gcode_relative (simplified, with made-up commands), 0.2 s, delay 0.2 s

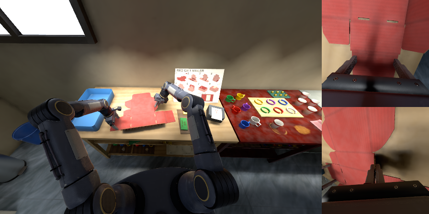R 680 -66 37, -1 47 -88, 2 -88 -47, 2. L 566 261 16, 0 -17 -99, -100 -2 0, 100. Base. Head -9 49. Camera 50 -12 742, 65 -10 -75, -15 -99 0

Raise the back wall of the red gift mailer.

T1 G91 G1 X-1.9 Y-0.7 Z2.0 A1.5 B-2.2 C0.9 S0.0
T2 G91 G1 X0.0 Y0.0 Z0.0 A0.0 B0.0 C0.0 S100.0
